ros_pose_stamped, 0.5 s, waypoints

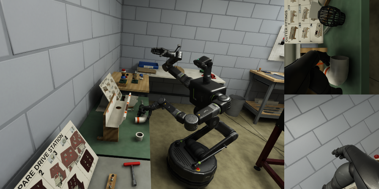R 452 -295 567, 94 30 -16, 34 -87 35, 96, tips 15 -12 123, 21 106 124, 4 106 125, -13 107 122, -28 104 102. L 618 -61 42, 56 33 -76, -50 87 1, 71, tips 15 -4 124, 24 -90 126, 7 -90 125, -10 -40 66, -22 -39 60. Base. Camera 1085 1005 772, -35 -85 -40, -94 34 9
right_pose: {position: {x: 0.4522, y: -0.2951, z: 0.5672}, orientation: {x: 0.718, y: 0.250, z: 0.649, w: 0.016}}
right_gripper: {position: 0.0960}
right_thumb: {thumb_x: 0.0149, thumb_y: -0.0120, thumb_z: 0.1231}
right_index: {index_x: 0.0211, index_y: 0.1056, index_z: 0.1242}
right_middle: {middle_x: 0.0039, middle_y: 0.1063, middle_z: 0.1253}
right_ring: {ring_x: -0.0126, ring_y: 0.1067, ring_z: 0.1216}
right_little: {little_x: -0.0282, little_y: 0.1043, little_z: 0.1022}
left_pose: {position: {x: 0.6183, y: -0.0610, z: 0.0422}, orientation: {x: -0.242, y: 0.908, z: 0.091, w: 0.331}}
left_gripper: {position: 0.0711}
left_thumb: {thumb_x: 0.0150, thumb_y: -0.0039, thumb_z: 0.1243}
left_index: {index_x: 0.0235, index_y: -0.0899, index_z: 0.1255}
left_middle: {middle_x: 0.0065, middle_y: -0.0901, middle_z: 0.1253}
left_ring: {ring_x: -0.0101, ring_y: -0.0404, ring_z: 0.0659}
left_little: {little_x: -0.0217, little_y: -0.0389, little_z: 0.0595}
base: {forward: 0.0000, left: 0.0000, turn_left: 0.000}

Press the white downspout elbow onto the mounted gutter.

right_pose: {position: {x: 0.4519, y: -0.2949, z: 0.5679}, orientation: {x: 0.718, y: 0.250, z: 0.650, w: 0.017}}
left_pose: {position: {x: 0.6180, y: -0.0558, z: 0.0262}, orientation: {x: -0.242, y: 0.907, z: 0.091, w: 0.331}}
left_gripper: {position: 0.0714}
left_thumb: {thumb_x: 0.0151, thumb_y: -0.0036, thumb_z: 0.1243}
left_index: {index_x: 0.0240, index_y: -0.0903, index_z: 0.1254}
left_middle: {middle_x: 0.0068, middle_y: -0.0900, middle_z: 0.1253}
left_ring: {ring_x: -0.0102, ring_y: -0.0404, ring_z: 0.0657}
left_little: {little_x: -0.0208, little_y: -0.0386, little_z: 0.0594}
